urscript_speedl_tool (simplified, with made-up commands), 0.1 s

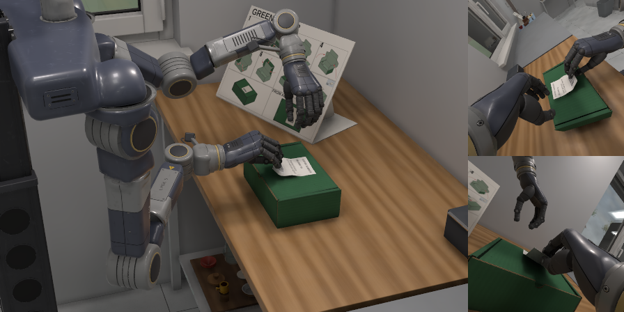R 92 855 1476, 75 61 25, 61 -79 10, 0, tips 16 42 122, 20 52 125, 5 52 124, -12 47 120, -28 50 109. L 147 803 1576, -4 99 -11, -39 9 92, 34, tips 15 -23 124, 21 -71 126, 4 -71 125, -13 -72 122, -27 -74 109. Base. Camera 1769, 0 50 87, 100 0 0

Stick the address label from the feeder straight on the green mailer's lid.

right: speedl(in_tool([-0.002, -0.009, 0.002, 0.00, 0.00, 0.00]), a=5)
right: rq_move(255)
right: set_thumb([0.000, 0.000, 0.000])
right: set_index([0.000, 0.000, 0.000])
right: set_middle([0.000, 0.000, 0.000])
right: set_ring([0.000, 0.000, 0.000])
right: set_little([0.000, 0.000, 0.000])
left: speedl(in_tool([0.000, 0.000, 0.000, 0.00, 0.00, 0.00]), a=5)
left: rq_move(167)
left: set_thumb([0.000, 0.000, 0.000])
left: set_index([0.000, 0.000, 0.000])
left: set_middle([0.000, 0.000, 0.000])
left: set_ring([0.000, 0.000, 0.000])
left: set_little([0.000, 0.000, 0.000])
set_base([0.000, 0.000, 0.00])
